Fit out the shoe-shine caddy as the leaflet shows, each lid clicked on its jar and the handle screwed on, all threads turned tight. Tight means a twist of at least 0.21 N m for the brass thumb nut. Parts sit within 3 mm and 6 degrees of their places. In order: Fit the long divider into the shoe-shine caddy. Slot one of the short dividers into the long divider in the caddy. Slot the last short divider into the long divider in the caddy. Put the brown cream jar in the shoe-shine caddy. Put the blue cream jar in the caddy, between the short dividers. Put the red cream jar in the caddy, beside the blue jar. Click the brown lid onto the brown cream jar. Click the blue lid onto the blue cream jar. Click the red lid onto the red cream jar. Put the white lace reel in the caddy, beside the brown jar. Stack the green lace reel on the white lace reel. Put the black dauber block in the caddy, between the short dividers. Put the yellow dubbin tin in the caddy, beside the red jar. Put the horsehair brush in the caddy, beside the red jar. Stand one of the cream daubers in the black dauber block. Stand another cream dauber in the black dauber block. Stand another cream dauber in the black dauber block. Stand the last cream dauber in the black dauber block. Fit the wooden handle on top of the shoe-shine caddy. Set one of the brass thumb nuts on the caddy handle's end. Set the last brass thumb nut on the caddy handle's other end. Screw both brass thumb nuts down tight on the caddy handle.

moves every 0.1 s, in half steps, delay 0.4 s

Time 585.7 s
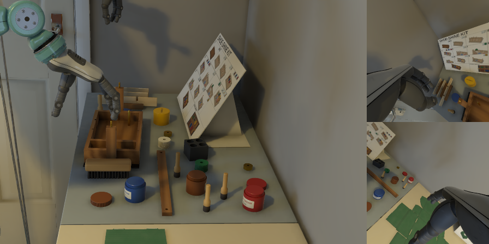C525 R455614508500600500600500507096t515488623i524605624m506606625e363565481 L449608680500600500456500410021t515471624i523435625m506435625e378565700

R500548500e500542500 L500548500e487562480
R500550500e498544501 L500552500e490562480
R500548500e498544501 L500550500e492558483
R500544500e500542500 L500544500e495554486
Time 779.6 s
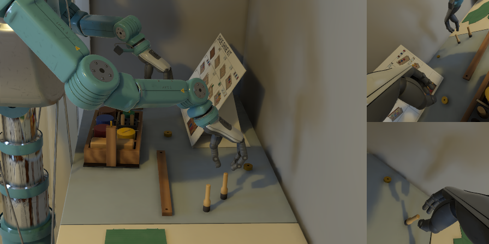C525 R537673567500600500600500491024t515527625i524565625m507566626e456604525 L490660661503600494403504523013t515467624i524439625m506439625e406617713

Rt500499500 L496472574502464503500
L485472577504464502500
Ri500501500 L480474576505466504500
L479480561504472502500
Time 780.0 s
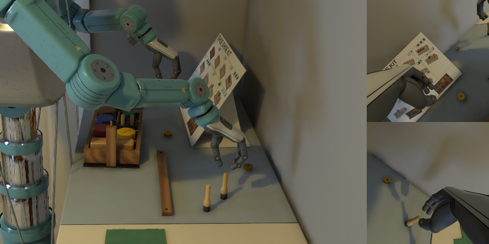C525 R538672567500600500600500491018t515530624i523563625m507563625e457604526 L495654674502600497400502495013t515467624i524439625m506439625e408617712

L483486543501482502500
L490492520501490502500
hold
hold
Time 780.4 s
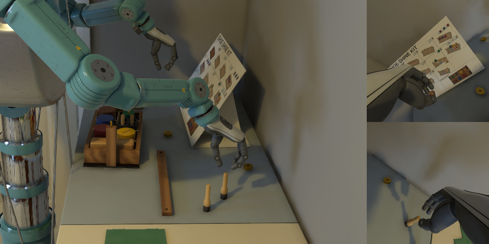C525 R538672567500600500600500491021t515529624i524565625m507565625e457604526 L491648690500600499405500470013t515467624i524439625m506439625e405615716

hold
R500520500
R501538502
R500542503
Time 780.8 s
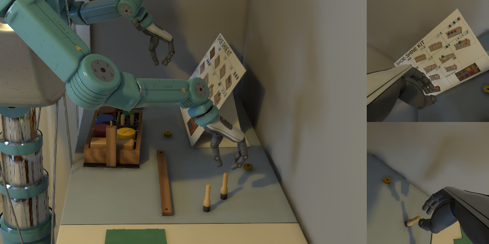C525 R538672567500600500600500491021t515529624i524565625m507565625e457604526 L490646694500600500407500464013t515467624i524439625m506439625e403614717

R500534500
R500520500
R500508500
hold
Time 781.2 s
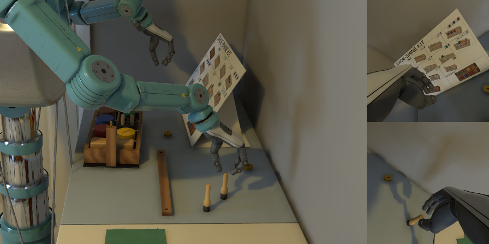C525 R538677567500600500600500491021t515529624i524565625m507565625e457606528 L490646694500600500407500464013t515467624i524439625m506439625e403614717

Rt500503500i500498500m500498500
Rt500505500i500495500m500495500
hold
Rt500504500i500495500m500495500
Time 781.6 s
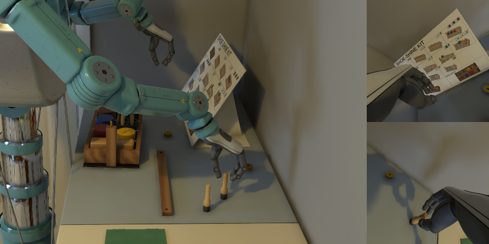C525 R538681567500600500600500491021t515529624i524565625m507565625e457607531 L490646694500600500407500464013t515467624i524439625m506439625e403614717

Rt500504500i500495500m500495500
Rt500504500i500495500m500495500
Rt500504500i500495500m500495500
Rt500499500i500494500m499500500
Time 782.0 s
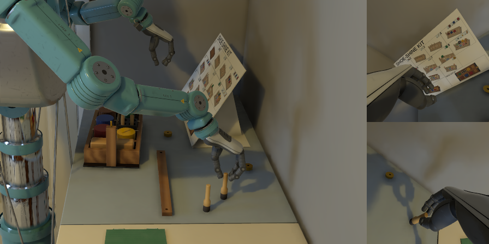C525 R538681567500600500600500491013t515533624i524561625m507561625e457607531 L490646694500600500407500464013t515467624i524439625m506439625e403614717

Rt500505498i499498499m499498499
Rt501510497i498497498m499496498
R498496501t501513496m500495498
R492480509500498500500t501509497m500496498
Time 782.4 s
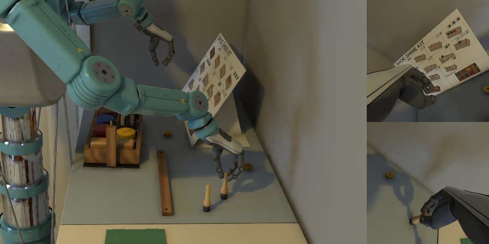C525 R538681567500600500600500491005t515535625i525555626m507556626e457607531 L490646694500600500407500464013t515467624i524439625m506439625e403614717

R482464519500494500500e499492473
R462462542500488500500i499495498e494494472
R443468566502482499500
R431472578502478499500t500509497i499494498m500495498
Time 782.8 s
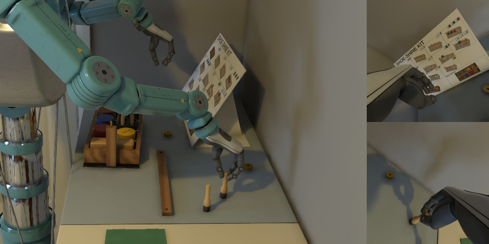C525 R538680567500600500600500491003t515538624i524556625m506556625e457607531 L490647694500600500407500464013t515467624i524439625m506439625e403614717

R429472579502476499500t500511496m500494497
R429474582500476500500
R429474582500476500500e497508510
R429474582502476499500e500506513
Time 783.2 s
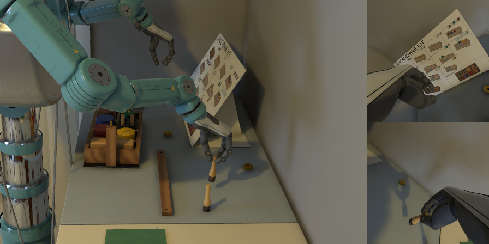C525 R528673578501600501600499501003t515537624i524555625m506555625e455607526 L490646694500600500407500464013t515467624i524439625m506439625e403614717

R429474582502476499500
R429474582501476502500
R429474582500476500500
R428474580502476499500
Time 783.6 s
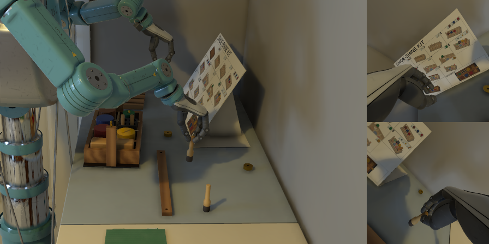C525 R513667595502600501598498519002t515538623i524555625m506554625e452609526 L490647694500600500407500464013t515467624i524439625m506439625e403614717

R428474580502478499500e506508541
R429474582500478500500
R431472581500476500500t501509497i498493497m500496498
R428472580500476500500
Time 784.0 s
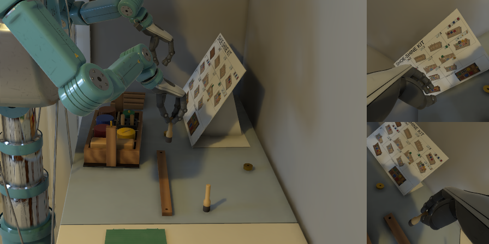C525 R500662611502600502594497534002t515538623i524556625m506554625e452611532 L490646694500600500407500464013t515467624i524439625m506439625e403614717

R428474580502476499500
R429484582502476499500e499502564
R431496581500478497500e494500565
R439522569500480497500
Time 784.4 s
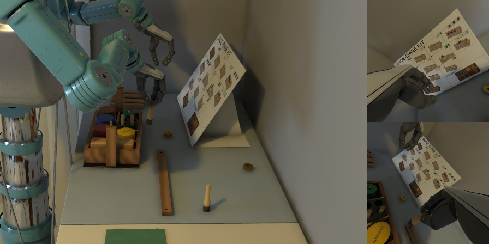C525 R482655630503600503586496551002t515538623i524555625m506554625e453613541 L490647694500600500407500464013t515467624i524439625m506439625e403614717

R450546556500484500500
R468554534500490500500
R487546515 L500500500
R497528502503498500500
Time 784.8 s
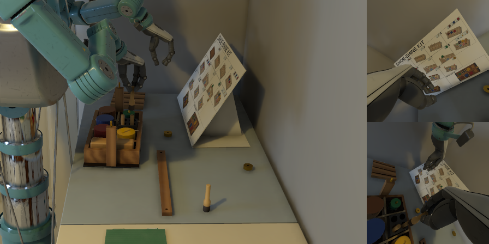C525 R467653648504600504576494565002t515538623i524555625m506554625e452614555 L490646694500600500407500464013t515467624i524439625m506439625e403614717

R498510501
hold
R500500500
hold
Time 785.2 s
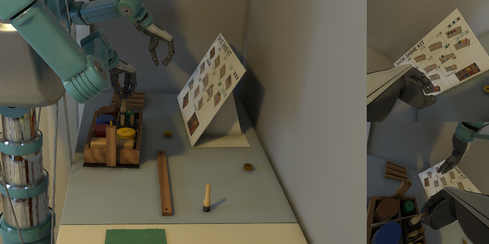C525 R462663654504600504572494570002t515538623i524555625m506554625e447616562 L490647694500600500407500464013t515467624i524439625m506439625e403614717

R500506500501500494500
R500510500501500492500
R499512498501500494500
R500510497
R500510500
